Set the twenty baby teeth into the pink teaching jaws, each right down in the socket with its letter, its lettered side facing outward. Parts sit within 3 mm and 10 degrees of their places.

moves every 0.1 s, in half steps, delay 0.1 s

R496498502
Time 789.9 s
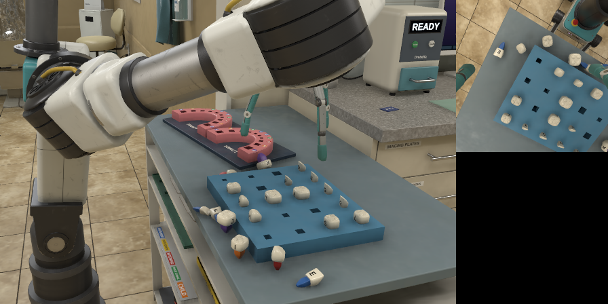C521 R533570455500600500469500595175t500404700i583548700m417548700e518510369

R496492502
R496478500e507510496
R496460500e509504500
R494442501501500497500e510498501
R494430501e507486505
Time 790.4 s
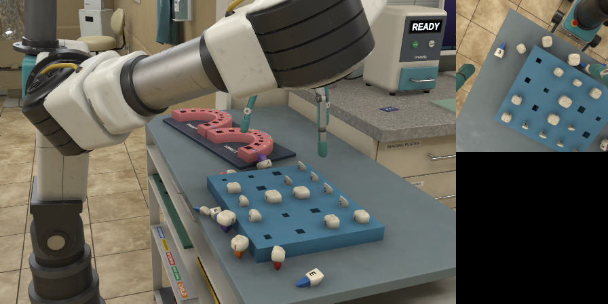C521 R533567455500600500469500595175t500404700i583548700m417548700e519510369

R496428502e505478504
R498432501e502472504
R498438501e500468504
R499440503e500468504
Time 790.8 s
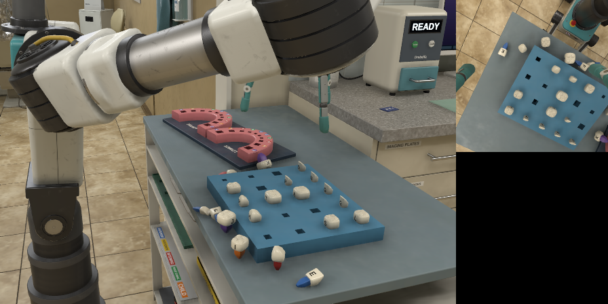C521 R532556455501600501469500595175t500404700i583548700m417548700e520507370

R499444503498500501500e502472504
R499446503e503474505
R497452504e505480504
R499462503e505486502
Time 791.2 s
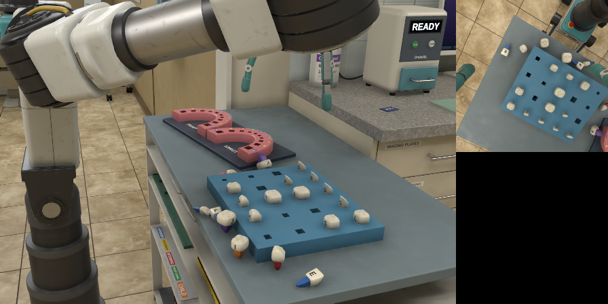C521 R533547455500600500469500595175t500404700i583548700m417548700e521501371

Re505498502
hold
hold
hold
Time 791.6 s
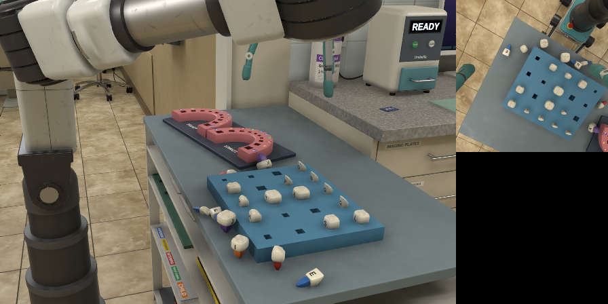C521 R533543455500600500469500595175t500404700i583548700m417548700e522500373

hold
hold
R497500499500498500500
R499512494500492500500
R505536484500482500500e489520467
